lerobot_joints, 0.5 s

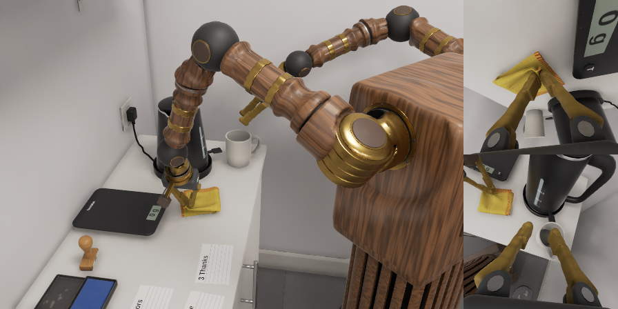R joints 104 14 68 91 78 34 -144, 549 84 916, 40 53 -75, 79 -61 0, 29. L joints 120 15 -11 99 63 -24 57, 485 325 757, 22 -27 -94, 72 70 -3, 2. Torso joints 334. Camera -389 796 1503, 70 -49 -52, -58 -82 0
{"right_j1.pos": 103.9, "right_j2.pos": 13.7, "right_j3.pos": 67.8, "right_j4.pos": 91.1, "right_j5.pos": 78.4, "right_j6.pos": 33.8, "right_j7.pos": -143.8, "right_grip.pos": 29, "left_j1.pos": 119.6, "left_j2.pos": 15.3, "left_j3.pos": -11.2, "left_j4.pos": 98.5, "left_j5.pos": 62.9, "left_j6.pos": -24.4, "left_j7.pos": 56.8, "left_grip.pos": 2, "t1.pos": 334.3}

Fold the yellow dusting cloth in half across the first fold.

{"right_j1.pos": 103.9, "right_j2.pos": 13.7, "right_j3.pos": 67.8, "right_j4.pos": 91.1, "right_j5.pos": 78.4, "right_j6.pos": 33.8, "right_j7.pos": -143.8, "right_grip.pos": 29, "left_j1.pos": 125.7, "left_j2.pos": 15.3, "left_j3.pos": -12.5, "left_j4.pos": 104.8, "left_j5.pos": 65.2, "left_j6.pos": -22.2, "left_j7.pos": 59.4, "left_grip.pos": 1, "t1.pos": 334.3}
